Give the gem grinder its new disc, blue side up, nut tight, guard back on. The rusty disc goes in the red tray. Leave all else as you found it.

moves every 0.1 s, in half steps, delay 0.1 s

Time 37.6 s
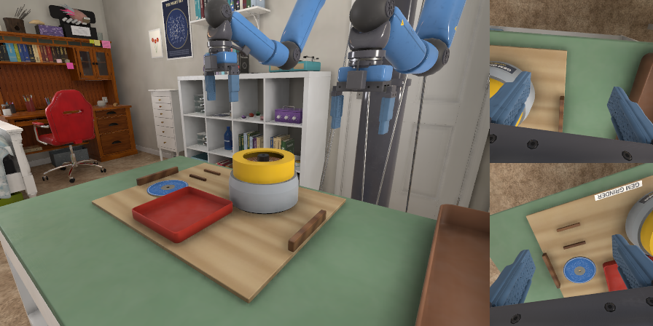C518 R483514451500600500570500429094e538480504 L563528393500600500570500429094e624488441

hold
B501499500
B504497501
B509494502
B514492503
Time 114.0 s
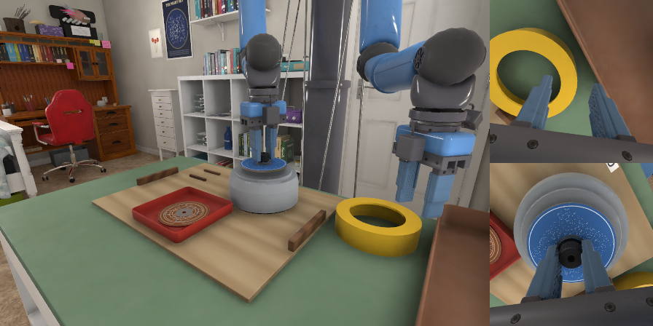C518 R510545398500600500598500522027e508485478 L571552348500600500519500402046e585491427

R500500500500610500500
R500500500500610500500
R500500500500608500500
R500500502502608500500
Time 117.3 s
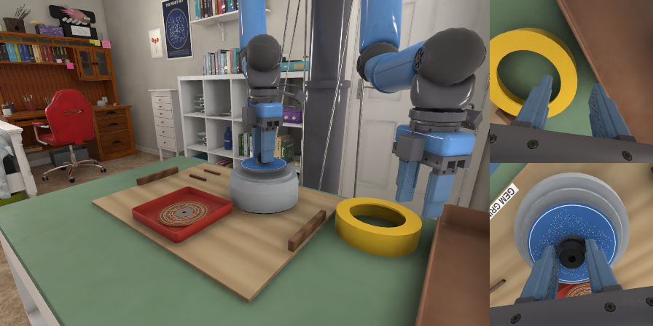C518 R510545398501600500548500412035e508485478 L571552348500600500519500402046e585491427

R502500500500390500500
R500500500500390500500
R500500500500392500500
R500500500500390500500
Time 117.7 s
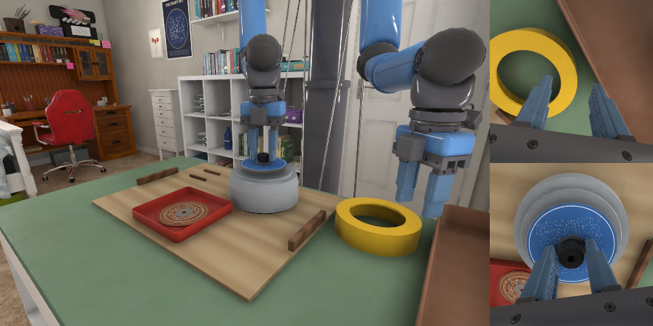C518 R510545398500600500597500477035e508485478 L571552348500600500519500402046e585491427

R500498500500390500500
R500498500500392500500
R500500500500392500500
R500500502500390500500
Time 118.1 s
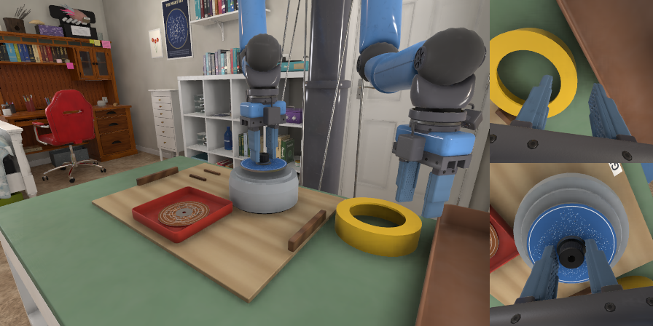C518 R510545398500600500576500565035e508485478 L571552348500600500519500402046e585491427

R500500500500390500500
R500500500500390500500
R500498500500390500500
R500498502500390500500
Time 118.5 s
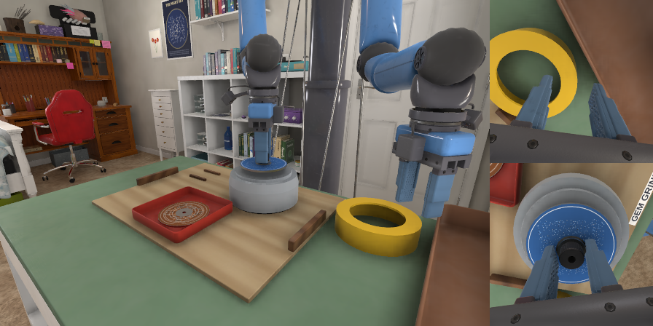C518 R510545398500600501513499599035e508485478 L571552348500600500519500402046e585491427

R500500500498400500500
R502500500500438500500
R500500500500478500500
R500500500
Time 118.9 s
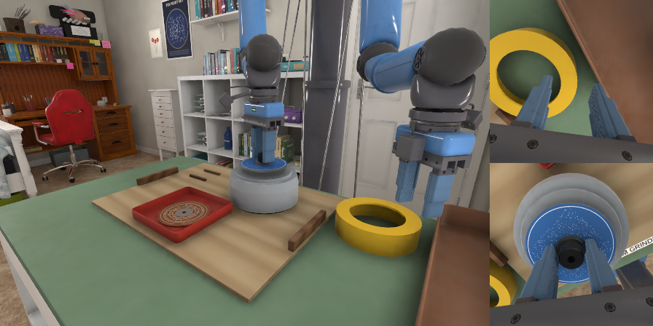C518 R510545398500600500446500584035e508485478 L571552348500600500519500402046e585491427

R500500502500502500465
hold
R500498500500500500500
hold
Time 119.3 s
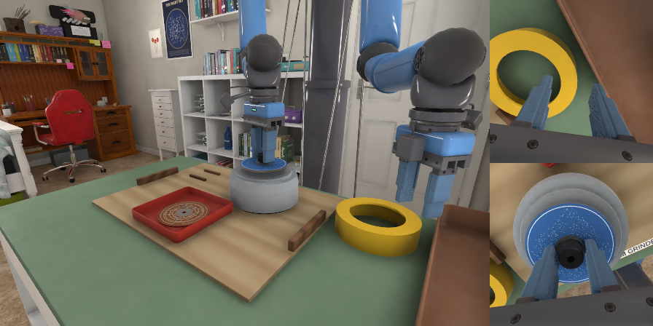C518 R510545398500600500447500585026e508485478 L571552348500600500519500402046e585491427

R500500500500508500500
R500500500500546500500
R500500500500588500500
R500500500500606500500
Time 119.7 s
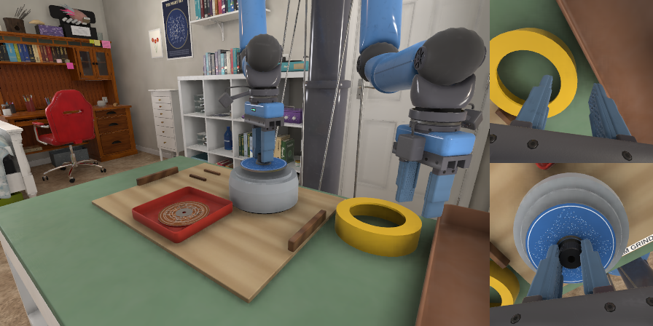C518 R510545398500600500469500595025e508485478 L571552348500600500519500402046e585491427

R500500500500608500500
R500500500500610500500
R500500500500610500500
R500500500500608500500
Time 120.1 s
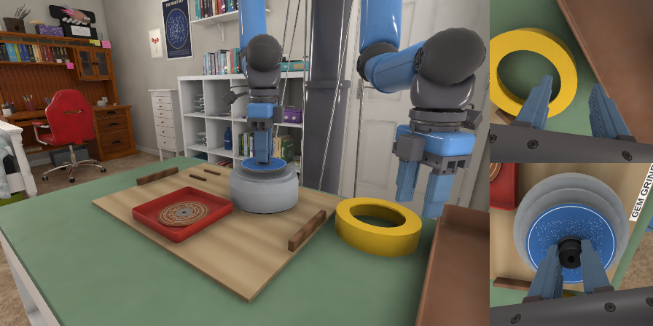C518 R510545398500600500540500592025e508485478 L571552348500600500519500402046e585491427

R500500500500608500500
R500500500500610500500
R500500500500610500500
R500500500500610500500
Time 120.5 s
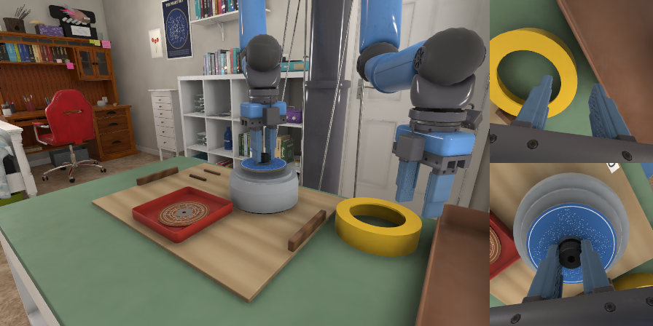C518 R510545398500600500598500522025e508485478 L571552348500600500519500402046e585491427

R500500500500610500500
R500500500500608500500
R500500500500608500500
R500500500500610500500
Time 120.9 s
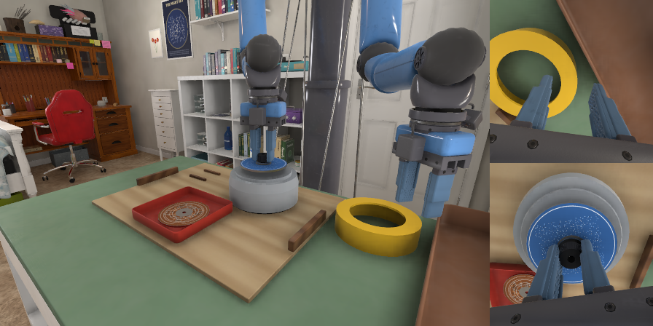C518 R510545398500600500582500443025e508485478 L571552348500600500519500402046e585491427

R500500500502610500500
R500500500502610500500
R500500500500610500500
R500500500500610500500
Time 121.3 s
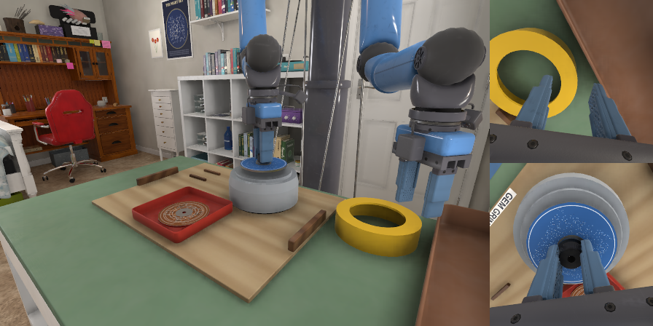C518 R510545398500600500512500401025e508485478 L571552348500600500519500402046e585491427

R500500500502610500500
R500500500502608500500
R500500500500608500500
R500500500500608500500
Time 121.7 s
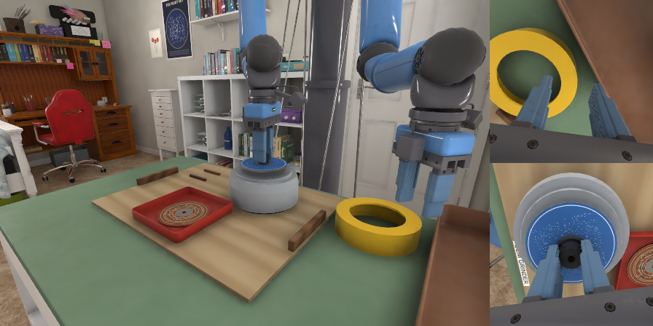C518 R510545398500600500434500425025e508485478 L571552348500600500519500402046e585491427

R500500500502602500500
R500500500500564500500
R500500500500522500500
hold
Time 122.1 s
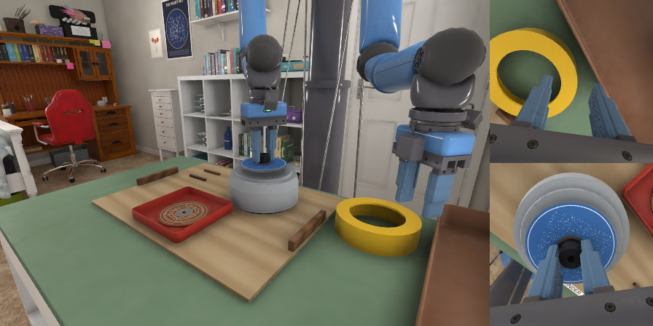C518 R510545398500600500404500473025e508485478 L571552348500600500519500402046e585491427

hold
R500500500500500500510
hold
hold
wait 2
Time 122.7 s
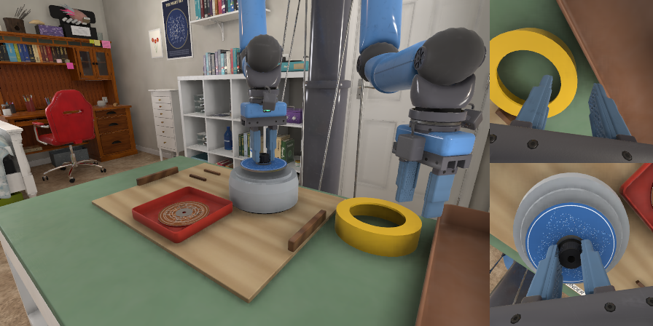C518 R510545398500600500403500475035e508485478 L571552348500600500519500402046e585491427

hold
R500498500500474500500
R500498502500430500500
R500498502500402500500
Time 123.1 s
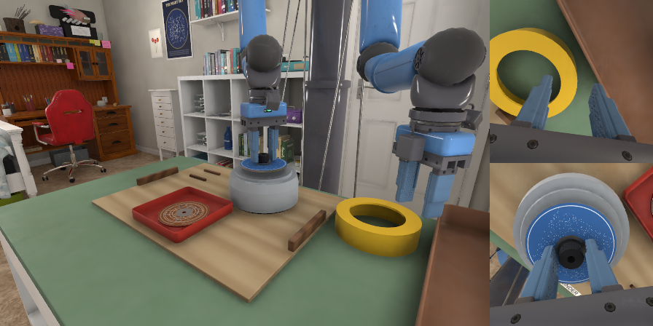C518 R510545398500600500408500460035e508485478 L571552348500600500519500402046e585491427

R500500500500392498500
R500500500500390498500
R500500500500392500500
R500500500500392500500
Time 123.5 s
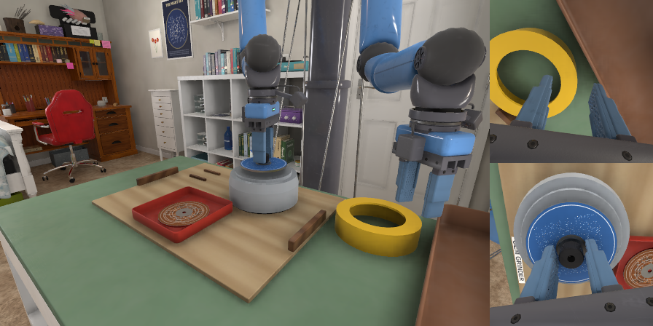C518 R510545398500600500477500403035e508485478 L571552348500600500519500402046e585491427

R500500500500390500500
R500498500500390500500
R500498500500390500500
R500500500500392500500
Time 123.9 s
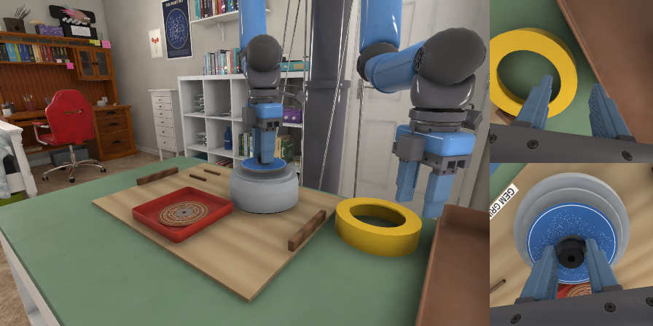C518 R510545398500600500557500418035e508485478 L571552348500600500519500402046e585491427

R500500502500392500500
R502500502500390498500
R500500500500390498500
R500500500500392500500
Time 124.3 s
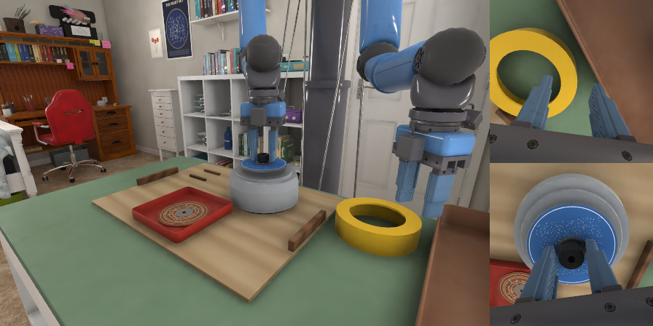C518 R510545398501600501599499487035e508485478 L571552348500600500519500402046e585491427

R500498500498392500500
R500498500500390500500
R500500500500390500500
R500500500500392500500
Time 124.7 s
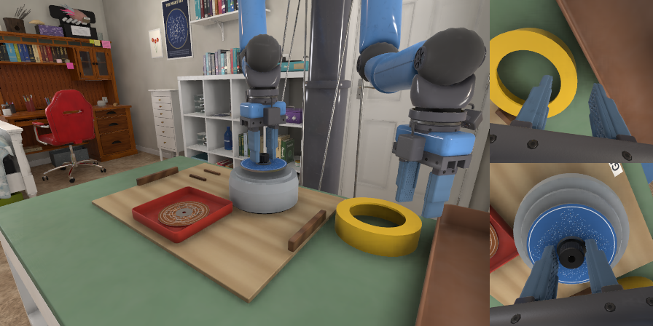C518 R510545398500600500576499565035e508485478 L571552348500600500519500402046e585491427

R500500502500392500500
R500500500500390500500
R500500500500390500500
R500498500498392500500
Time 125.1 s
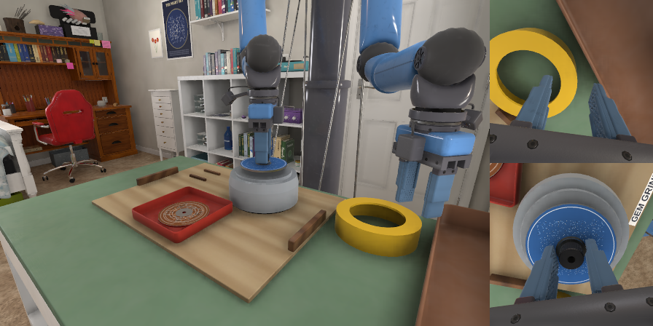C518 R510545398500600501503499600035e508485478 L571552348500600500519500402046e585491427

R500498500498392500500
R500500500500416500500
R500500500500460500500
R500500500500490500500
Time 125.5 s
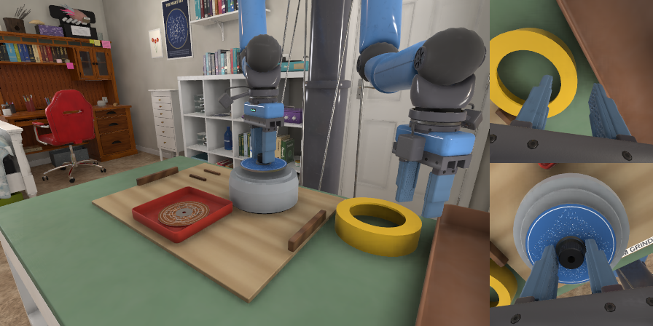C518 R510545398500600500447500585035e508485478 L571552348500600500519500402046e585491427

hold
R500498500500500500465
hold
hold
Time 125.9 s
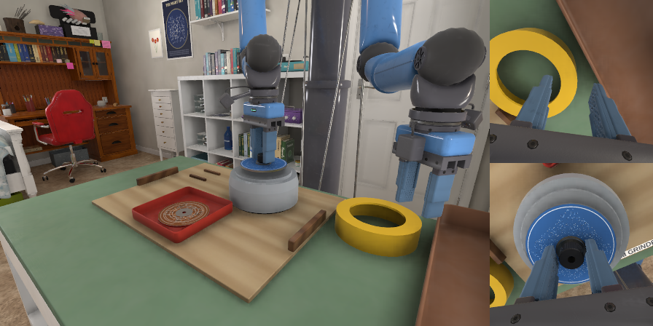C518 R510545398500600500446500584028e508485478 L571552348500600500519500402046e585491427

hold
hold
hold
R502500502500526500500
R502500502500570500500
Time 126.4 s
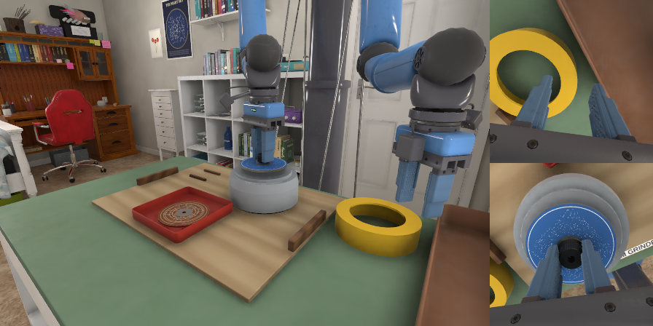C518 R510545398500600500453500588027e508485478 L571552348500600500519500402046e585491427

R502500502500600500500
R502500500500608500500
R500500500500608500500
R500500500500608500500
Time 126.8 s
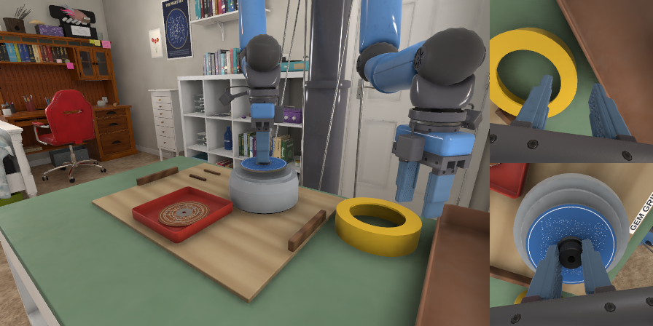C518 R510545398500600500520500598027e508485478 L571552348500600500519500402046e585491427

R500500500500610500500
R500500500500610500500
R500500500500610500500
R500500500500610500500
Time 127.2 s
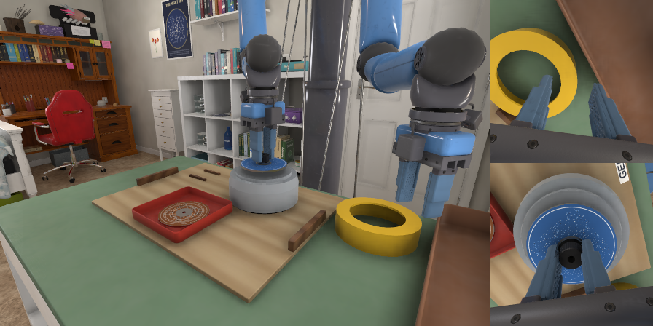C518 R510545398500600500586500551027e508485478 L571552348500600500519500402046e585491427

R500500500500608500500
R500500500500608500500
R500500500500610500500
R500500500500610500500
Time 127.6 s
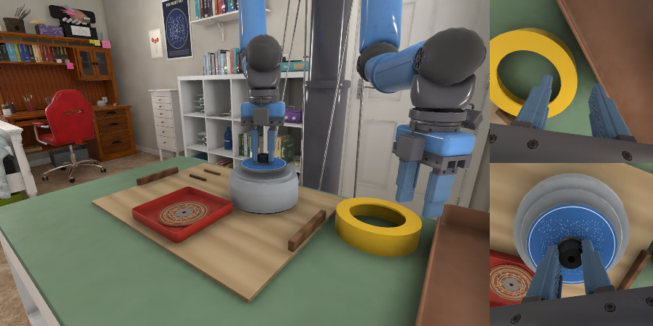C518 R510545398500600500596500470027e508485479 L571552348500600500519500402046e585491427

R500500500500610500500
R500500500500608500500
R500500500500608500500
R500500500500610500500
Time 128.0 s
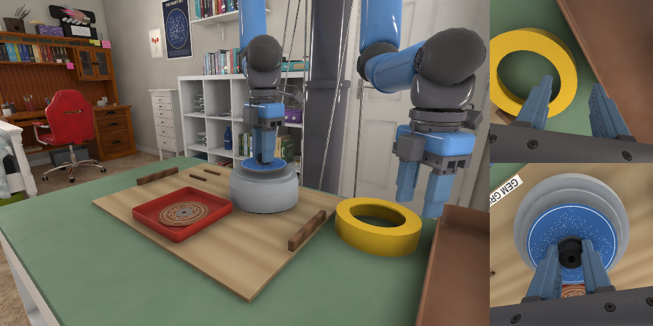C518 R510545398500600500533500405027e508485478 L571552348500600500519500402046e585491427

R498500500500610500500
R498500500500610500500
R498500502500610500500
R500500502500610500500
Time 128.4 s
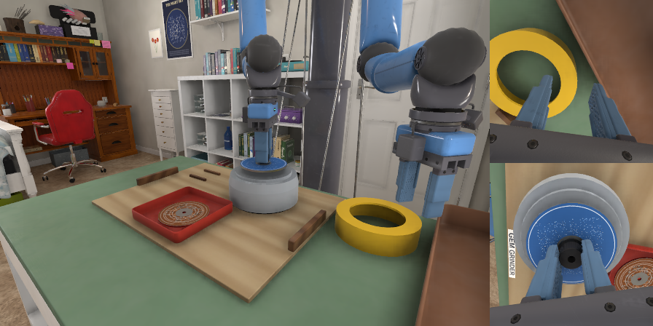C518 R510545398500600500451500413027e508485478 L571552348500600500519500402046e585491427

R500500502500610500500
R500500502500610500500
R500500502500584500500
R500500502500540500500
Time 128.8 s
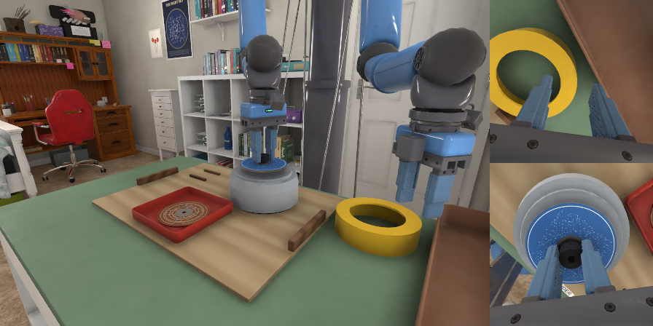C518 R510545398500600500406500465027e508485478 L571552348500600500519500402046e585491427

hold
hold
R500500502500500500510
R500500502500500500508
hold
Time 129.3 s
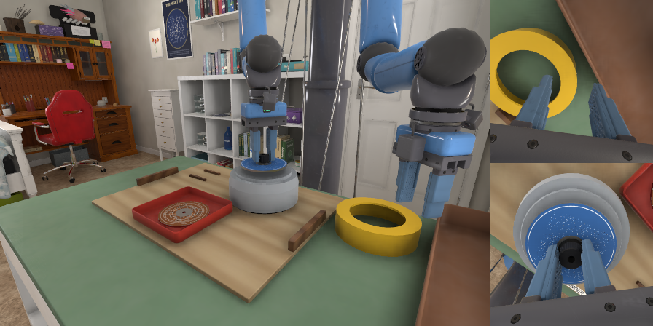C518 R510545398500600500403500475027e508485478 L571552348500600500519500402046e585491427

hold
R500498500500492500500
R500500500500454500500
R500500498500412500500
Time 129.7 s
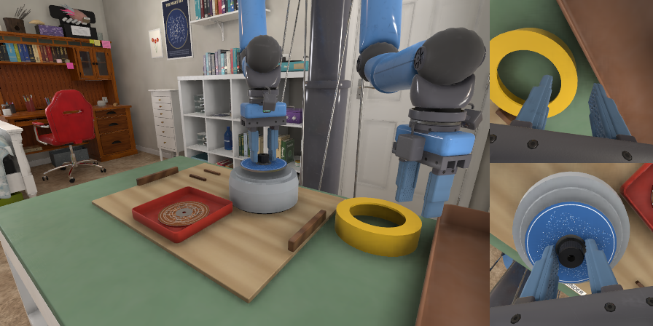C518 R510546399500600500404500472035e508485478 L571552348500600500519500402046e585491427

R500500500500396500500
R500498500500392498500
R500498500500392498500
R500500500500392500500
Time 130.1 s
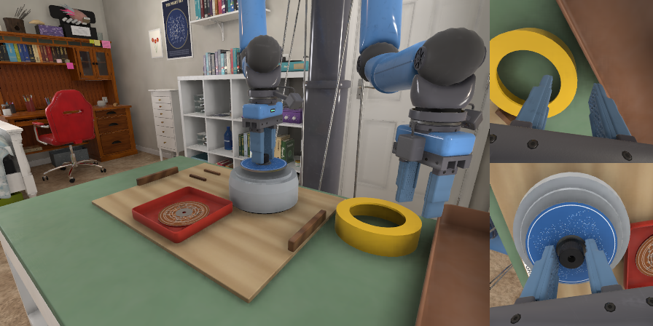C518 R510546398501600500457501410035e508485478 L571552348500600500519500402046e585491427

R500500500500392500500
R500500500500392500500
R500498500500392500500
R500500502500392500500
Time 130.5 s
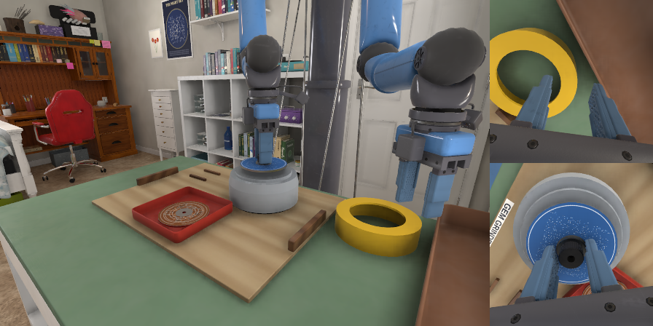C518 R510546398500600500537500407035e508485478 L571552348500600500519500402046e585491427

R500500500500390500500
R500500500500390498500
R500498500500392498500
R500500500500392500500
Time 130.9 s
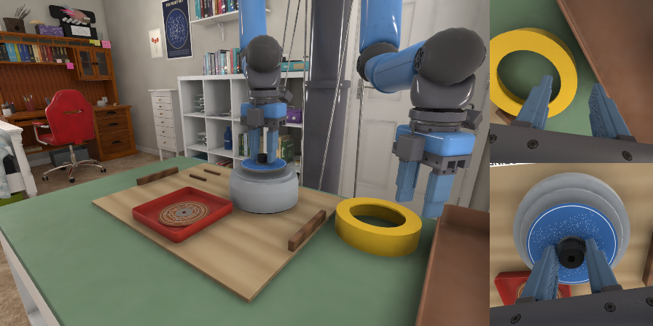C518 R510546398501600501594500465035e508485478 L571552348500600500519500402046e585491427

R500500500500392500500
R502498500500392500500
R500498502498392500500
R500500502498392500500
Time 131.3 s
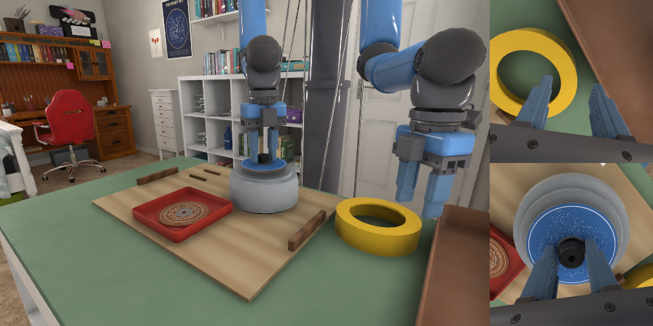C518 R510545398500600500589500545035e508485478 L571552348500600500519500402046e585491427

R500500500500392500500
R500500500500392500500
R500500500500392500500
R500500500500392500500 L498502500
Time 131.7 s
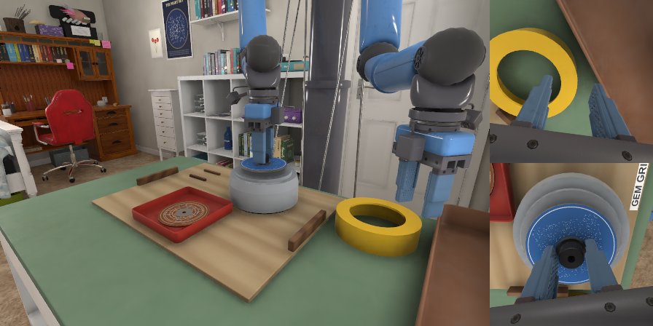C518 R510546398500600500527500596035e508485478 L571552348500600500519500402046e585491427

R500498500500392500500 L488518498
R500498500500392500500 L478534497
R500500500500392500500 L474542496
R500500500500392500500 L478544497
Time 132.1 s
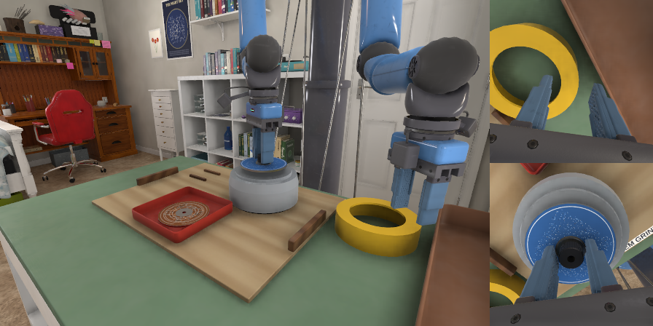C518 R510545398500600500447500585035e508485478 L568558347500600500519500402046e584491425

R500500500500390500500 L486540498
R500500500500398500500 L494532499498500500500
R502500502500438500500 L500518500
hold
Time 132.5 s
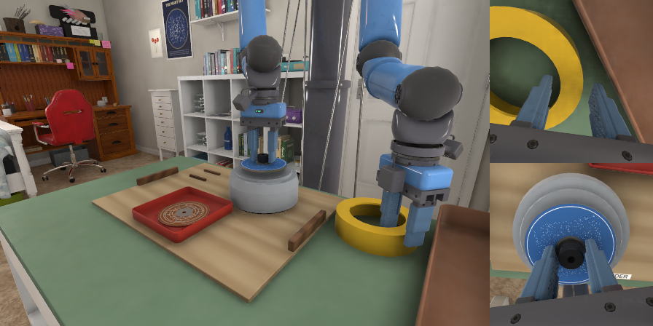C518 R510546398500600501403500525035e508485478 L565566347500600500519500402046e583490423

R500498500
R500498500500500498465 L500498502500500500460
R500500500 L500500502500500500460
L500500500500500500460
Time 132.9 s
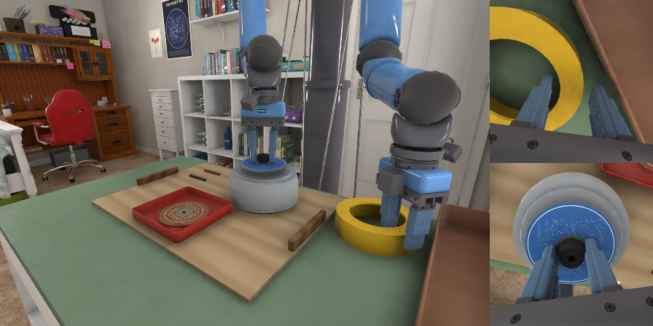C518 R510545398500600501402500521035e508485478 L566566347500600500519500402046e583490423

hold
L500498500500500500468
hold
R500498500500508502500 L500496500
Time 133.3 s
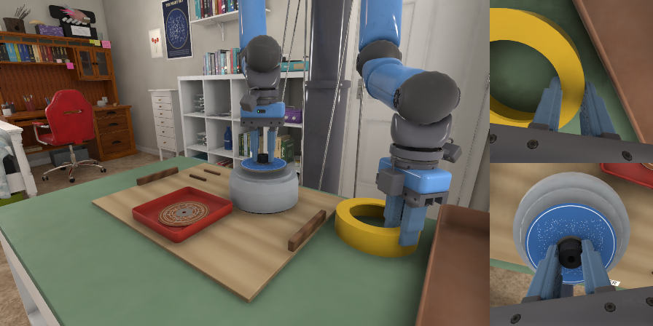C518 R510546398501600501402500521026e508485478 L566566347500600500519500402025e583491423

R500498500500546502500 L500478500
R500500500500586500500 L500458502
R500500500500604500500 L500442502
R500498500500608500500 L500434500
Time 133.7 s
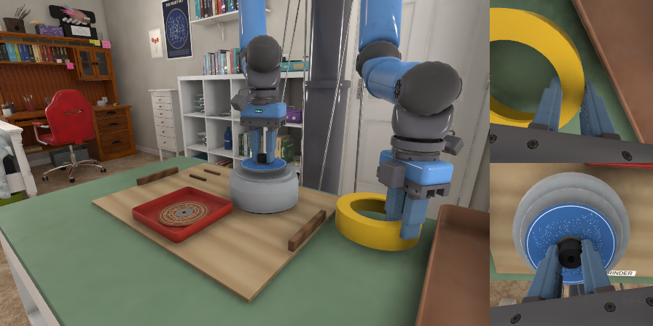C518 R510546398500600501421500561026e508485478 L566560347500600499519499402025e584491425

R500498500500608502500 L500430498
R500498500500608502500 L500432500
R500498500500610500500 L500442500
R500500500500610500500 L500456500
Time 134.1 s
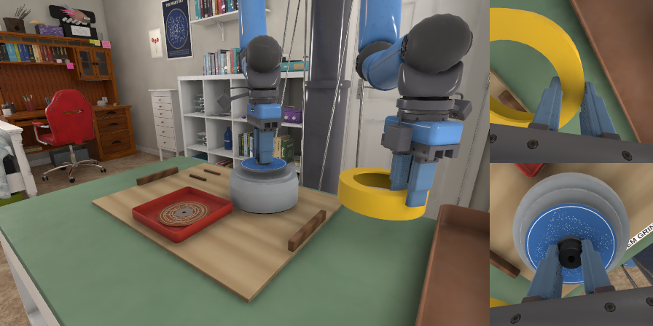C518 R510546398500600500492500600026e508485478 L566545347500600499519499402025e584491425

R500498500500608500500 L500476500
R500498500500608500500
R500498500500608500500
R500498500500608500500
